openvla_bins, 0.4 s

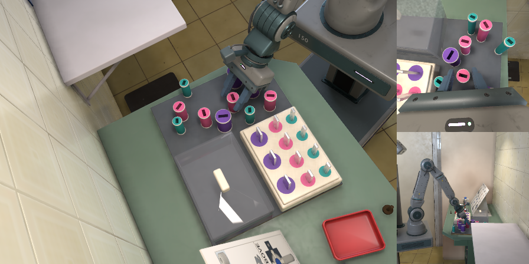R 82 -81 914, -32 66 68, -58 -71 41, 41. Camera 874, -13 -40 -91

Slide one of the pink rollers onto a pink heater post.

129 129 130 128 128 128 95
